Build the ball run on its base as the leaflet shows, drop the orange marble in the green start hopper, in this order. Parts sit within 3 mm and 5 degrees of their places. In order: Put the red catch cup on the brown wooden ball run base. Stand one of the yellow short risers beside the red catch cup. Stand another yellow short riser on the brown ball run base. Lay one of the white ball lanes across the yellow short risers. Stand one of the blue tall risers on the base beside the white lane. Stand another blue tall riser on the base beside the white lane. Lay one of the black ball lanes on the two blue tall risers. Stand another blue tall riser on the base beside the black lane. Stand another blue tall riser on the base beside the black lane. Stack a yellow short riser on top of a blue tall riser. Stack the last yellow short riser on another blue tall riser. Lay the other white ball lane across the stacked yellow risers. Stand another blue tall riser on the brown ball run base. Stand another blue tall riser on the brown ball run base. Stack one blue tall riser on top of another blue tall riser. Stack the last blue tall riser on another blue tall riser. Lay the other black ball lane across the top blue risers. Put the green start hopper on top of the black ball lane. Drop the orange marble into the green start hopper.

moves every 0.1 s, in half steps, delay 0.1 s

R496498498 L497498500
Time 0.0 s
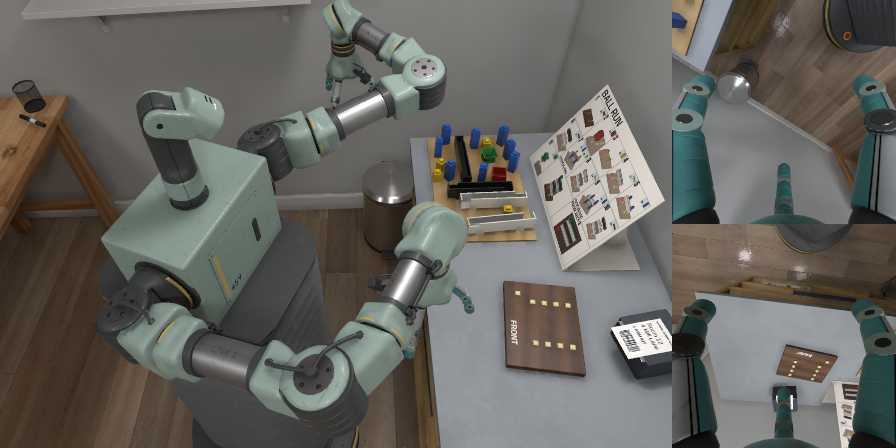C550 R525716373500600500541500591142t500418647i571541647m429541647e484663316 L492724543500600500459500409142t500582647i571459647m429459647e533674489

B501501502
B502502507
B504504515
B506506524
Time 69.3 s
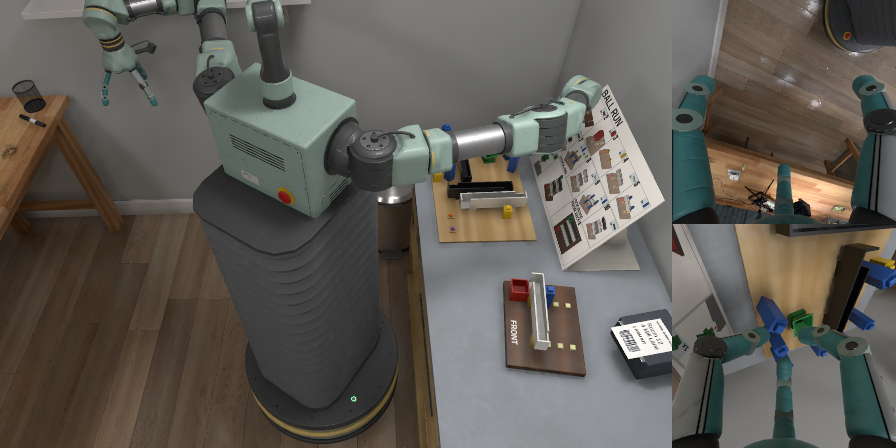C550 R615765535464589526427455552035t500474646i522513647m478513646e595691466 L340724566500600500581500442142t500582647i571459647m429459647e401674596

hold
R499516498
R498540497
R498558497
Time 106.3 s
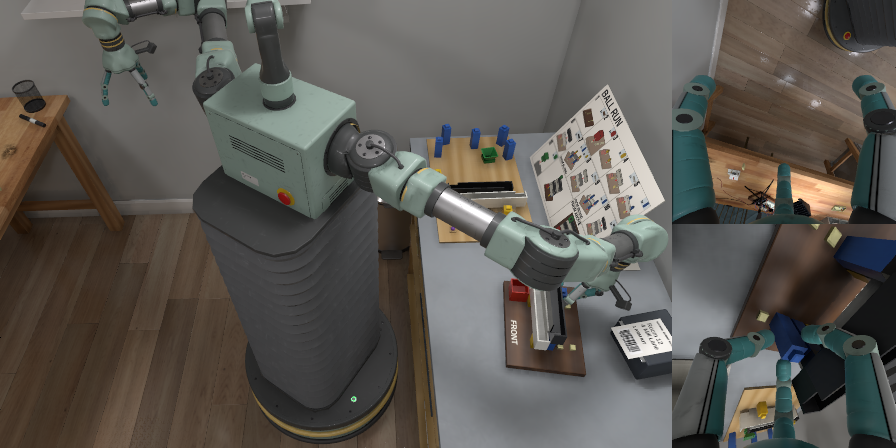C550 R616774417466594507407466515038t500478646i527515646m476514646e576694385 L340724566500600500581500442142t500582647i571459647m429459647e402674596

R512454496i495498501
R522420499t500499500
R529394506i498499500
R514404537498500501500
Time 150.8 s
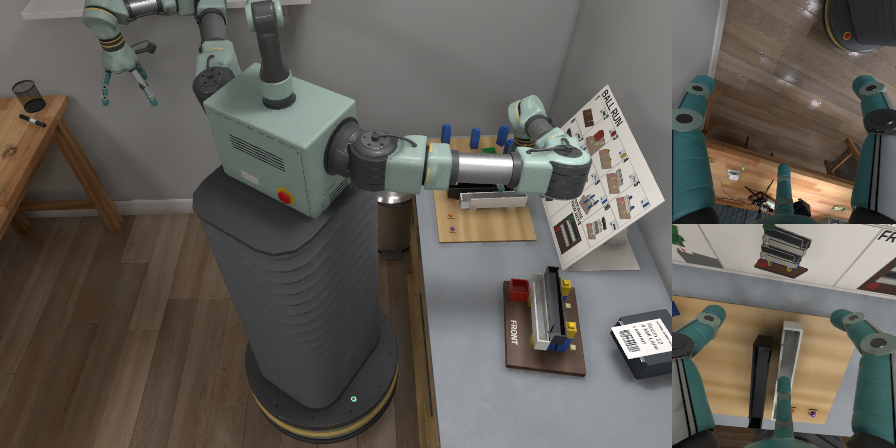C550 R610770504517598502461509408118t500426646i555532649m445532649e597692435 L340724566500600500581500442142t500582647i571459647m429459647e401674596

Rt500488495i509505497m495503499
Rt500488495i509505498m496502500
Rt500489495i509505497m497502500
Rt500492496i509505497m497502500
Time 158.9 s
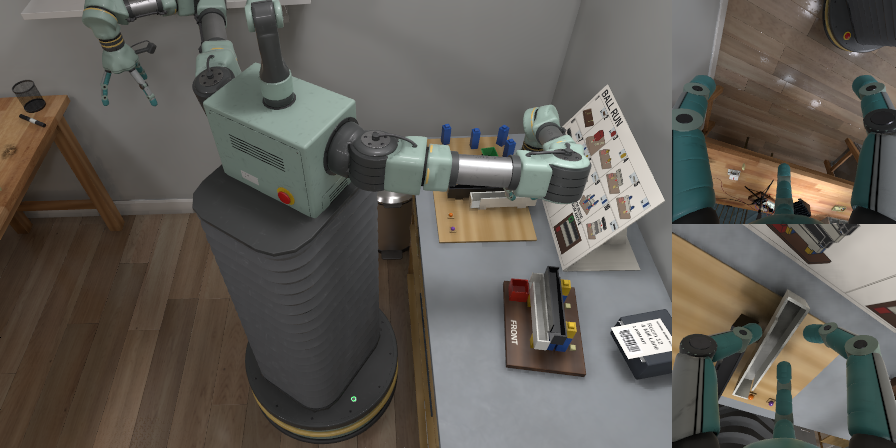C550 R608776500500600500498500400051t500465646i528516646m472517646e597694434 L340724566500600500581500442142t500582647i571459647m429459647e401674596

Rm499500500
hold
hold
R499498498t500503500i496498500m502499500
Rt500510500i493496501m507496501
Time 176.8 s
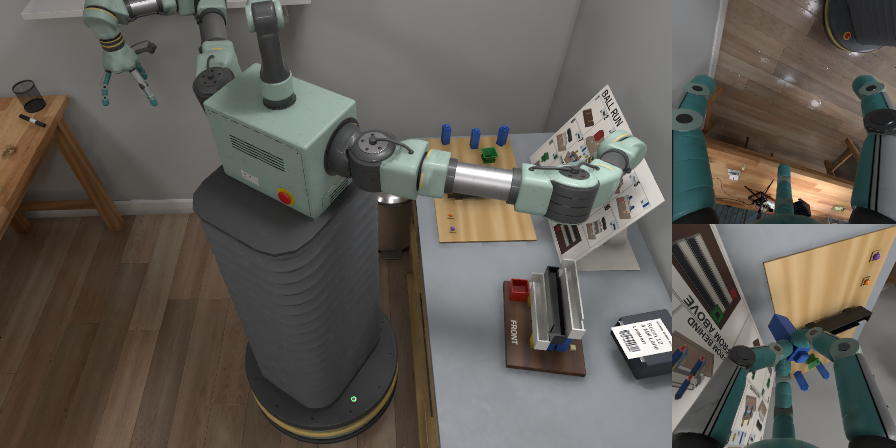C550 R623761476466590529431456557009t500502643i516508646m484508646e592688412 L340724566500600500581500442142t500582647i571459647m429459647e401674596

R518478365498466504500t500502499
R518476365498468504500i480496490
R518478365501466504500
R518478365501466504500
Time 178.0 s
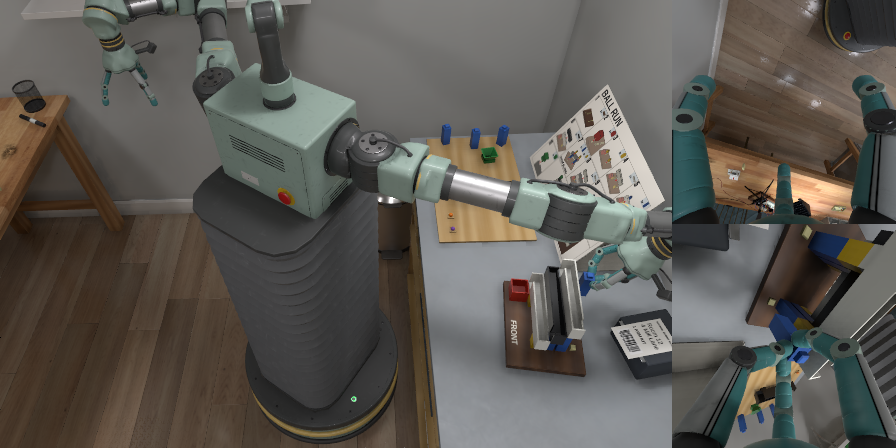C550 R628761415450586509415449515010t500502644i516509646m484509646e589691407 L340724566500600500581500442142t500582647i571459647m429459647e402674596

R481542501t500499500
Rm519497490
hold
hold
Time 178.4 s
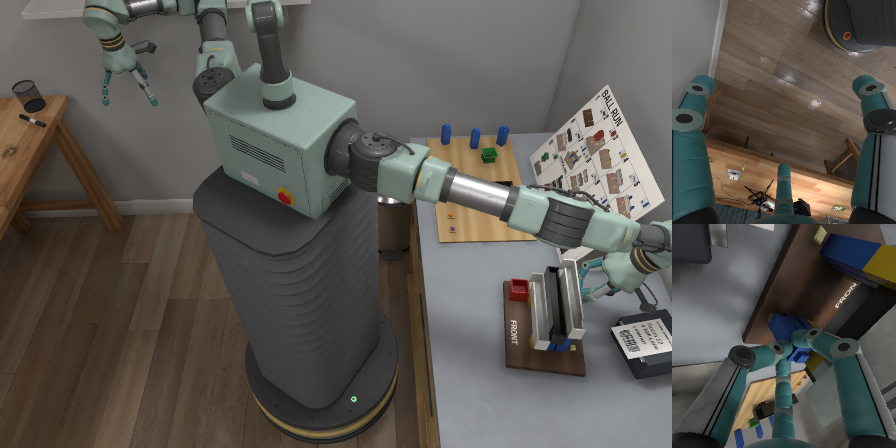C550 R624772415450586508415449515009t500501643i516508646m484509646e589693406 L340724566500600500581500441142t500582647i571459647m429459647e402674596

Rt499499501m520497491
hold
R497498500499498498500
R497498500498496494500
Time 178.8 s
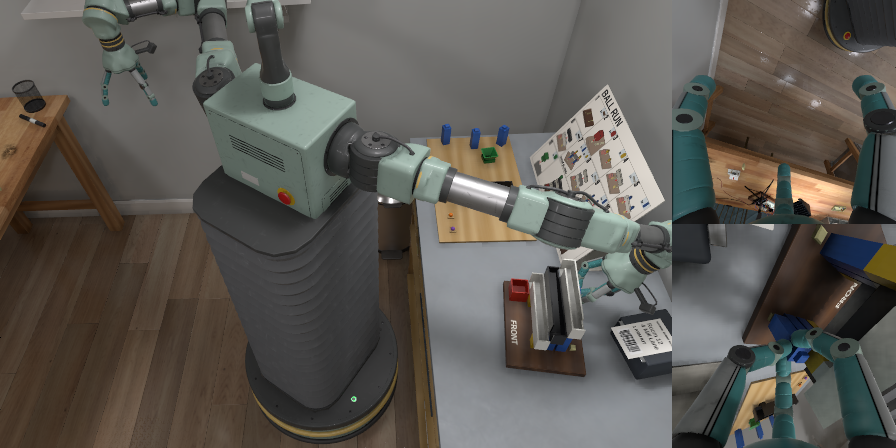C550 R624772415450586508415450515009t500501644i516508646m483509646e589693405 L340724566500600500581500442142t500582647i571459647m429459647e402674596

R498500501500496493500t499500500m520497490
R497502500t499500500
R497506500t499500500
R497508500499500498500t499500500
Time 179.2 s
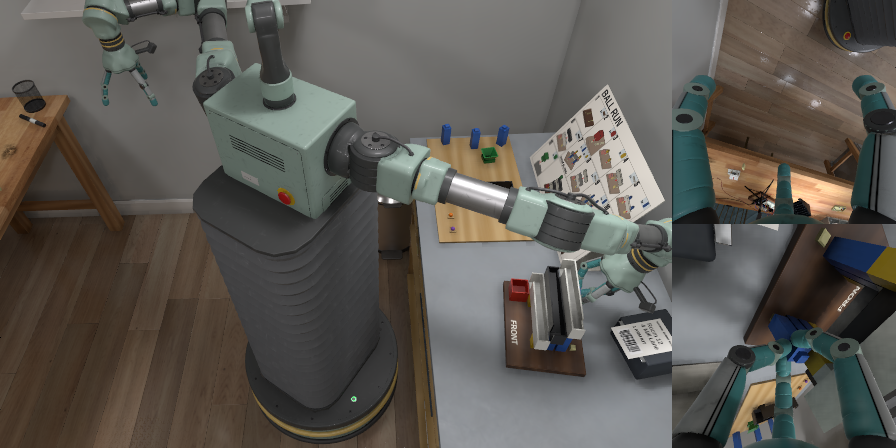C550 R624772416453588507413452514009t500500644i516508646m483509646e588692403 L340724566500600500581500442142t500582647i571459647m429459647e402674596

R500508500t499500500
R497508500t499500500
R497506500t499500500
R497504500t499500500
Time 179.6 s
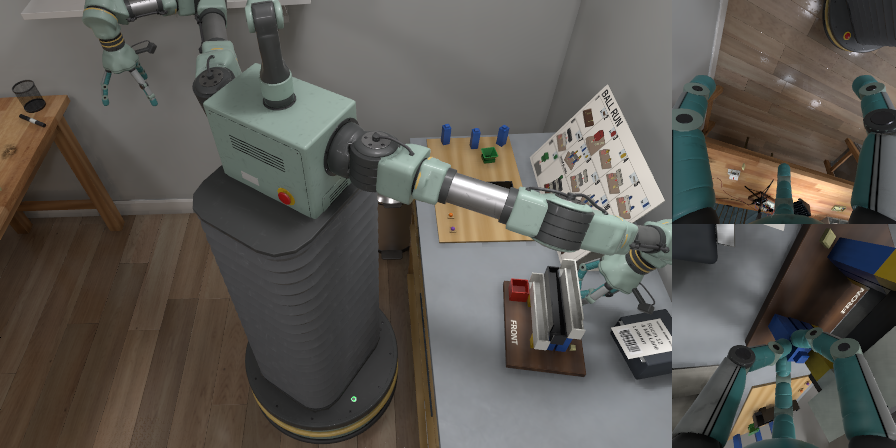C550 R624774416453588507413453514009t500500644i516508646m483509646e588693404 L340724566500600500581500442142t500582647i571459647m429459647e402674596

R499502498t499500500
Rt499500500
Rt499500500
Rt499500500
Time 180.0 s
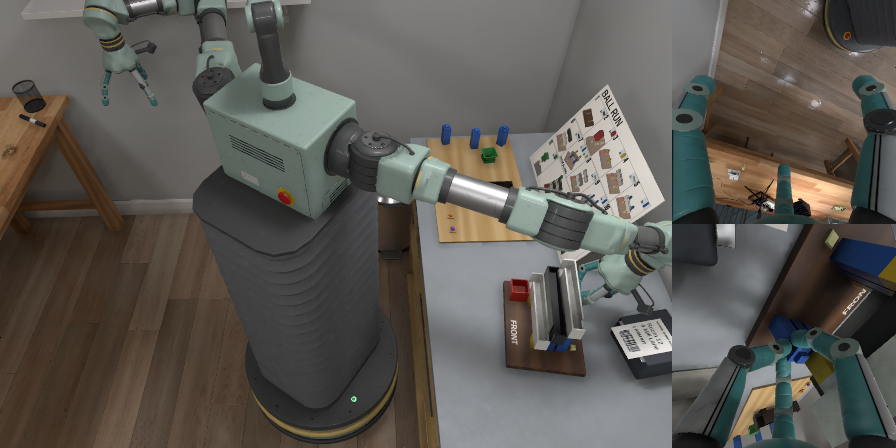C550 R624775416453588507413453514009t500501644i516508646m484509645e588693404 L340724566500600500581500441142t500582647i571459647m429459647e402674596

Rt499500500
Rt499500500
Ri490498496m510498496
R497498500i499500500m501500500
R497496500t500498500i501501500m499501500
Rt500497500i502501500m498501500
Rt500495501i503502500m497502500
Rt500487501i507505500m493505500
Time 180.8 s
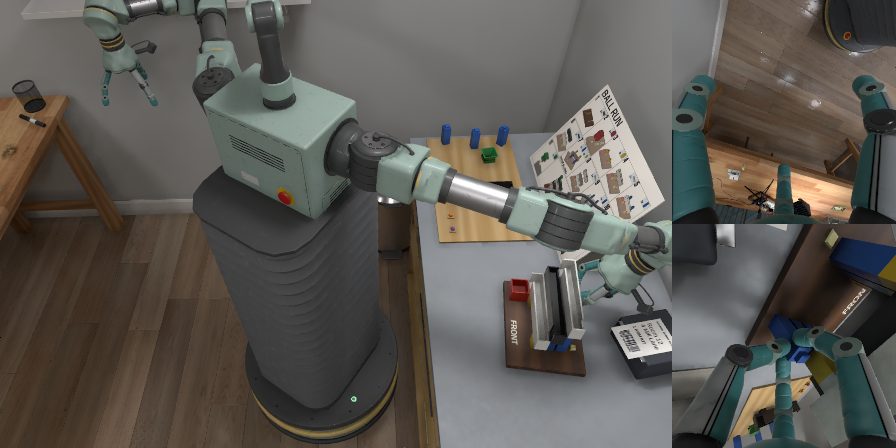C550 R624775416453588507413453514014t500498644i518509646m481510646e588693404 L340724566500600500581500442142t500582647i571459647m429459647e402674596

Rt500479502i511507500m490507500
Rt500481502i507505501m493505501
Rt500487501i502502500m498502500
Ri497499500m503499500
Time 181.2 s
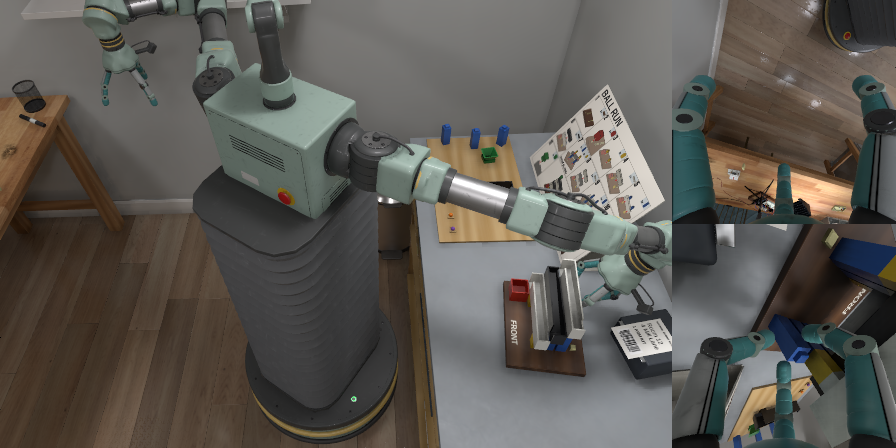C550 R624775416453588507413453514041t500477646i527515647m473516646e588693404 L340724566500600500581500442142t500582647i571459647m429459647e402674596

R497498500i495498500m505497500
hold
hold
Ri499499500
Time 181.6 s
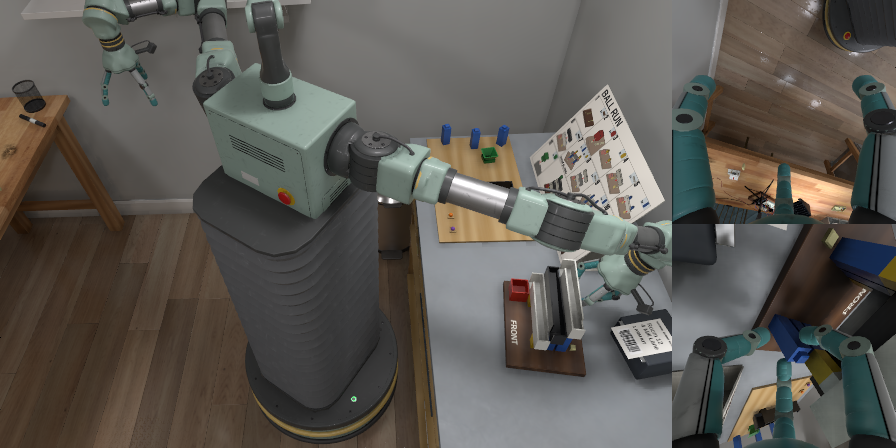C550 R624775416453588507413453514035t500475646i522513646m478513646e588693404 L340724566500600500581500442142t500582647i571459647m429459647e402674596

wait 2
R500472497
R505444496
R510408497
R513384501
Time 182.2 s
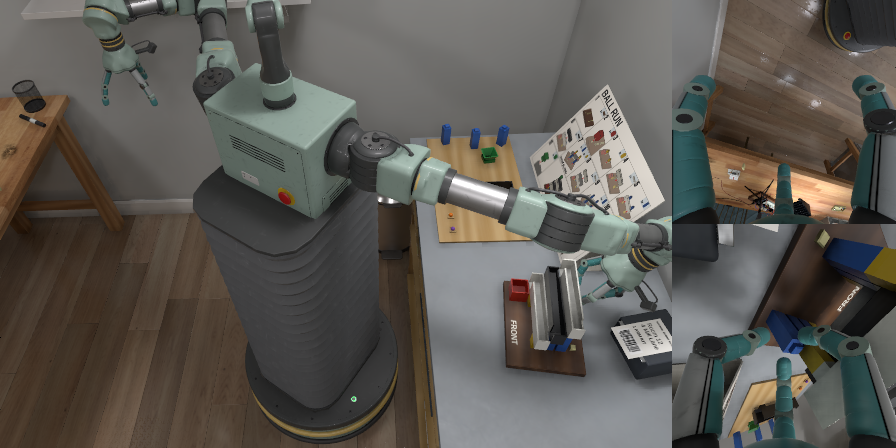C550 R625767415454588507413453514035t500475646i522513646m478513646e587691402 L340724566500600500581500442142t500582647i571459647m429459647e402674596

R513372511502498499500
R506380528504496499500
R491420566508492494500
R476462599511488492500
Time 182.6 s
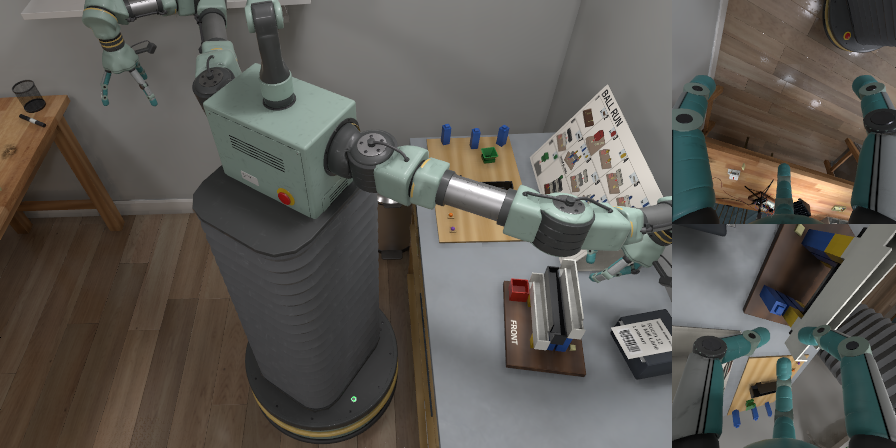C550 R627749418455589508412454512035t500475646i522513646m478513646e586688399 L340724566500600500581500442142t500582647i571459647m429459647e402674596

R463496623513486488500
R460510628516486488500
R459514631518486487500
R459514631518486487500
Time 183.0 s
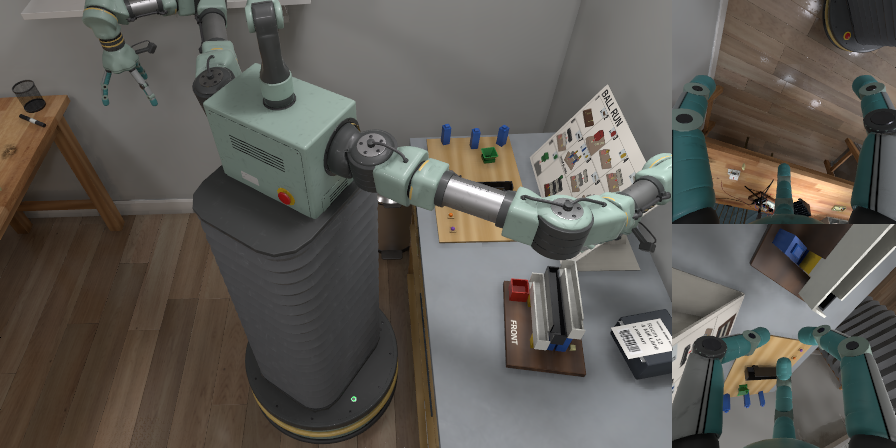C550 R622748439460591511408460501035t500475646i522513646m478513646e584688397 L340724566500600500581500442142t500582647i571459647m429459647e402674596

R461514633517486485500
R459516631517486485500
R459516631515486484500
R459516631515486484500e524492550
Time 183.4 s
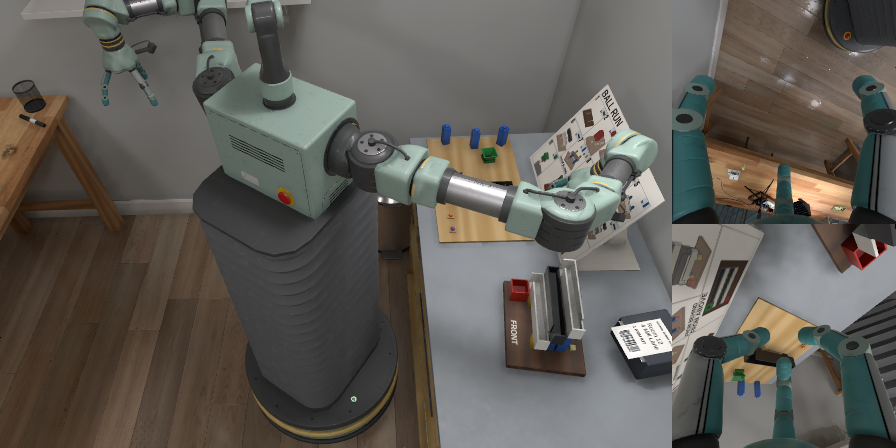C550 R616751462467593516406468490035t500475646i522513646m478513646e587688401 L340724566500600500581500442142t500582647i571459647m429459647e402674596

R461516633515486484500e526490560 Le503500500
R459516631515484484500
R461516630515484484500
R461516630514484485500
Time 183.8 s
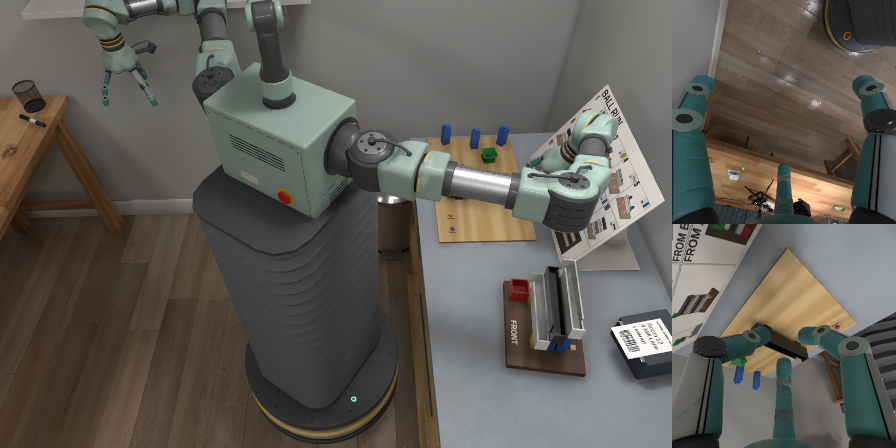C550 R609755485475594521405479479035t500475646i522513646m478513646e591686410 L340724566500600500581500442142t500582647i571459647m429459647e401674596

R461516630514486485500
R460516628513486483500
R460516628514486482500e519502597
R460514628514486482500e514502604
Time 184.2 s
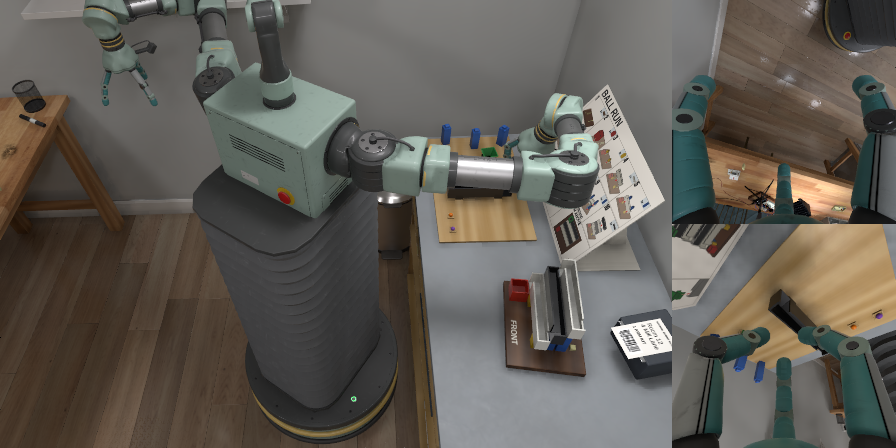C550 R603758509481595526406490469035t500475646i522513646m478513646e595687425 L340724566500600500581500442142t500582647i571459647m429459647e401674596

R461514630511484482500
R460516628511484482500
R463516629511484482500
R461516627511486482500
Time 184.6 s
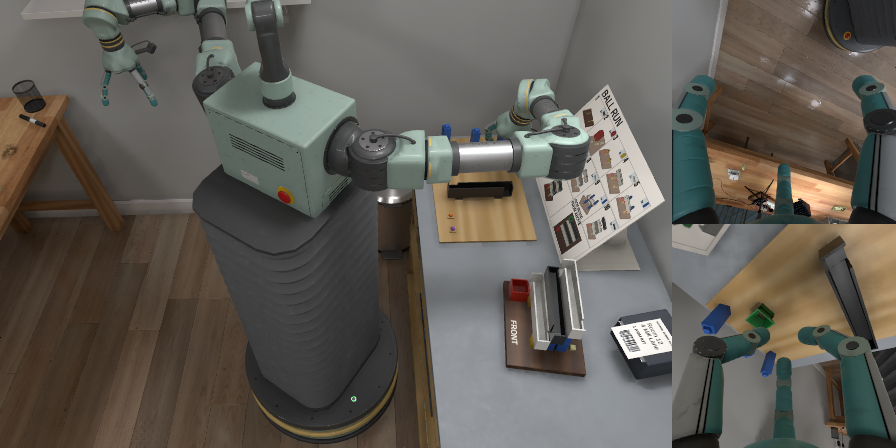C550 R596761532489594531409502459035t500475646i522513646m478513646e597687443 L340724566500600500581500442142t500582647i571459647m429459647e401674596

R463514626511486482500
R463514619510486483500
R470512598508488484500
R478508575506492488500
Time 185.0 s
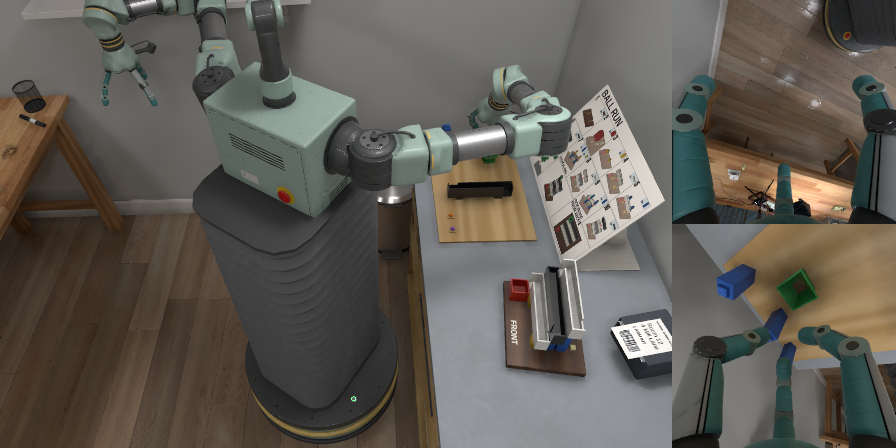C550 R590764554496593535413514452035t500475646i522513646m478513646e595690463 L340724566500600500581500442142t500582647i571459647m429459647e401674596

R488504541504496492500
R495500516
R498498501
hold
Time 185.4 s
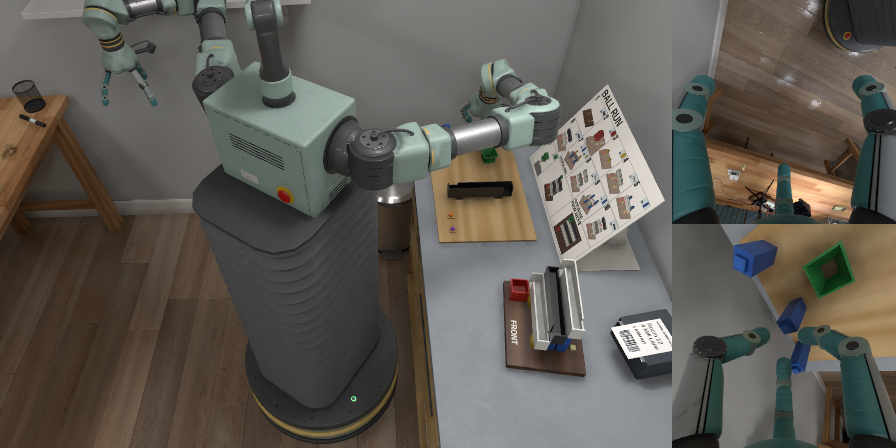C550 R588765562499593537415519450035t500475646i522513646m478513646e593691472 L340724566500600500581500442142t500582647i571459647m429459647e401674596

hold
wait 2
R502498496
hold
hold
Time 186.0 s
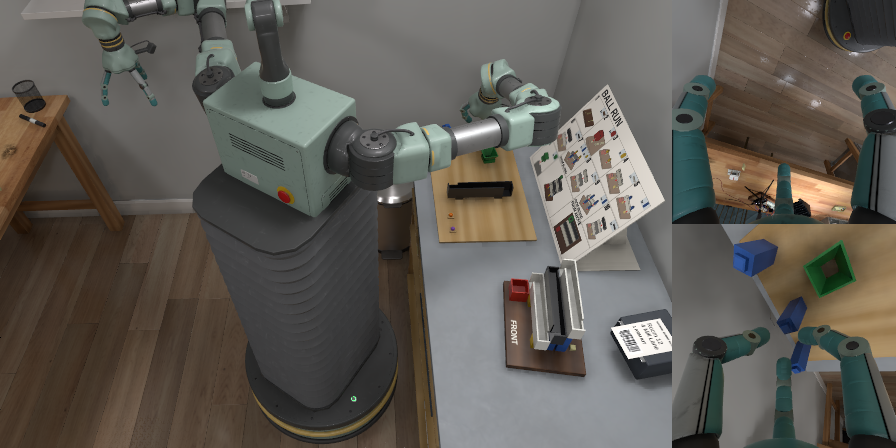C550 R588765562499593537416519450035t500475646i522513646m478513646e593691472 L340724566500600500581500442142t500582647i571459647m429459647e401674596

hold
R501522494e498510507
R502544493e496522505
R502560493e494534509
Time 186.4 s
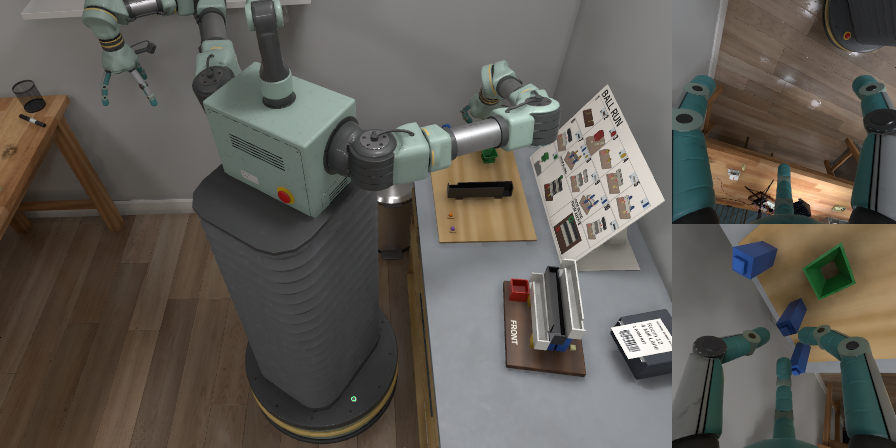C550 R588767562499593537415519450035t500475646i522513646m478513646e593691472 L340724566500600500581500442142t500582647i571459647m429459647e401674596

R502552496e494534512
R500536497
hold
hold
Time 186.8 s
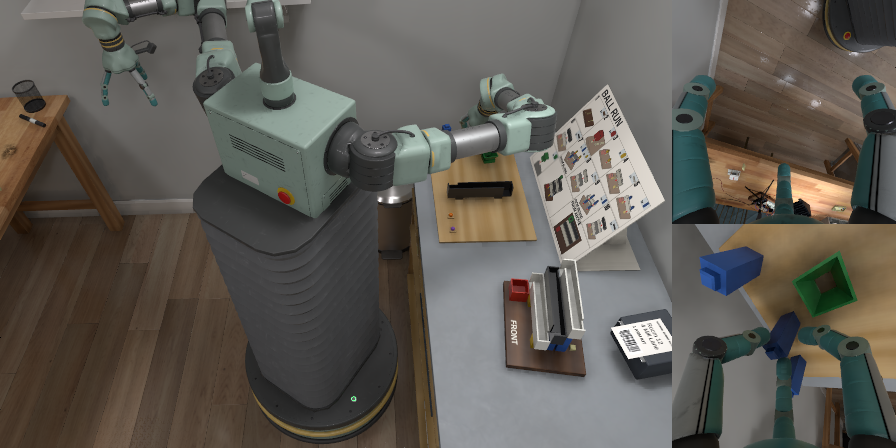C550 R589776562499593537415519450035t500475646i522513646m478513646e592696473 L340724566500600500581500442142t500582647i571459647m429459647e401674596

hold
Rt500503500i497498500m503498500
Rt500504500i496498500m504498500
Ri496498500m504498500
Rt500504500i496498500m504498500
